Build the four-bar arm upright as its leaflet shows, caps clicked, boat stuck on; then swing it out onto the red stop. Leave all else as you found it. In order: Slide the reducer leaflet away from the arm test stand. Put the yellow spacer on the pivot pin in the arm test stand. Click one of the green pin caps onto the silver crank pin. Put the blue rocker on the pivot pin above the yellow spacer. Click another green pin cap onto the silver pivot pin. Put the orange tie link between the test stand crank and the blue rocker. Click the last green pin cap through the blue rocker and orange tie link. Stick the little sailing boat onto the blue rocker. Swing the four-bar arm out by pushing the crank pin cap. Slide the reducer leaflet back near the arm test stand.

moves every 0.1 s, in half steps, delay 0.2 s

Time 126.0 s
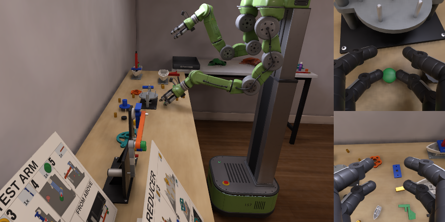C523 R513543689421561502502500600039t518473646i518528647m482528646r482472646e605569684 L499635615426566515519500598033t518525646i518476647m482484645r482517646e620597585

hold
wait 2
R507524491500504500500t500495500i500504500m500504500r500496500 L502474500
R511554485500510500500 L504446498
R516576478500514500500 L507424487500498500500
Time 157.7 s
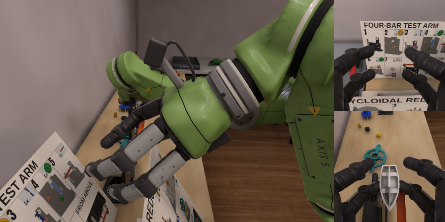C523 R478573450501559581600499499039t518472647i518527646m482517645r482483645e549561408 L485543316421561503504500600040t518528646i518472647m482472646r482527646e576570315

Rt500501500m500507501r500493501
Rm500508501r500492501
Rm500508501r500492501
Rr500495501
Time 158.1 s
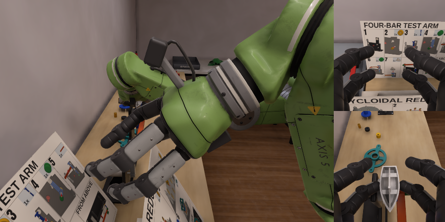C523 R478573450501559581600500499043t518471647i518529646m482522645r482478645e549561408 L485543316421561503504500600040t518528646i518472647m482472646r482527646e576570315

hold
R503488492
R502468478
R504450461498496500500
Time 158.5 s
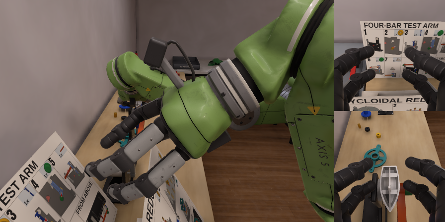C523 R478572450502559581600499498042t518471647i518529646m482528646r482472646e549561408 L485543316421561503504500600040t518528646i518472647m482472646r482527646e576570315

R507440445498488500500
R511446447500474500500
R519460462500456500500
R524470476500444498500
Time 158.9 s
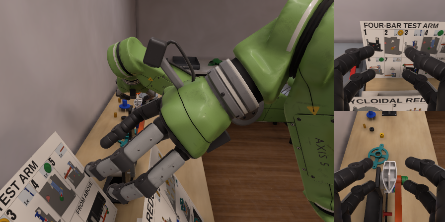C523 R478562441496559580600500505042t518471647i518529646m482528646r482472647e550555405 L485543316421561503504500600040t518528646i518472647m482472646r482527646e576570315

R524474482500440498500
R522476482498440498500
R520476482498440498500
R518474482500440498500
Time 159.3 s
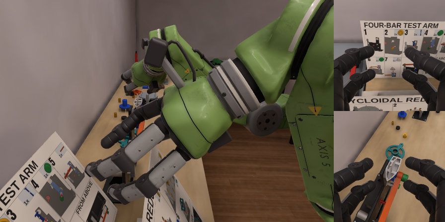C523 R481556435465560572589499545042t518471647i518529646m482528646r482472647e562563404 L485543316421561503504500600040t518528646i518472647m482472646r482527646e576570315

R520474482500440500500
R521474484498440500500
R521474484498440498500
R519474484498440498500
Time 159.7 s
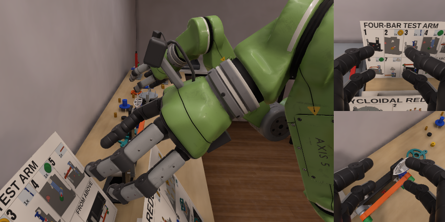C523 R484551430437560549561499579042t518471647i518529646m482528646r482472647e574568408 L485543316421561503504500600040t518528646i518472647m482472646r482527646e576570315

R519476484498442498500m500501500
R517480484498448498500
R513482487498454500500
R509488491498468500500
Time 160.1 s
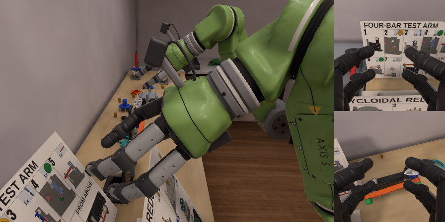C523 R487545426423562518523499597042t518471647i518529646m482528646r482472647e580570414 L485543316421561503504500600040t518528646i518472647m482472646r482527646e576570315

R506494495
hold
R502498500500500500500
hold
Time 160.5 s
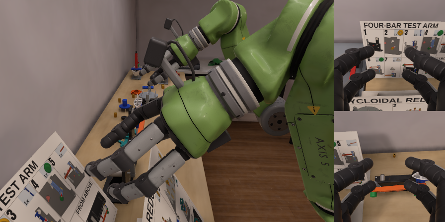C523 R489544423421562503504500600042t518471647i518529646m482529646r482472647e580569417 L485543316421561503504500600040t518528646i518472647m482472646r482527646e576570315

hold
B499497500
B497490500
B493479501
B489467501
L507494513498500500500 B486457502
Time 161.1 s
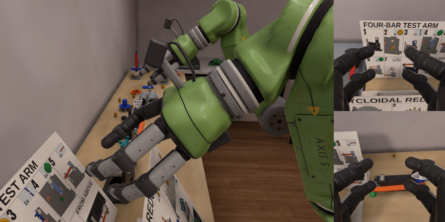C523 R489543424421562503504500600042t518471647i518529646m482529646r482472647e581569419 L485544317421561503504499600040t518528646i518472647m482472646r482527646e576570317

B484449502
B482444502
B480440502
B480439503
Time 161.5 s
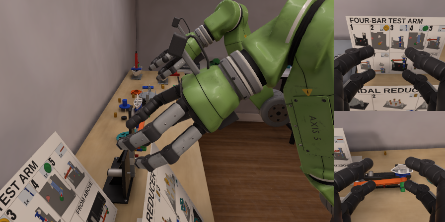C523 R495543441421562503504500600042t518471647i518529646m482529646r482472647e587569436 L492543334421561503503500600040t518528646i518472647m482472646r482527646e583570334

B480439503
B481443502
B483448502
B486455501
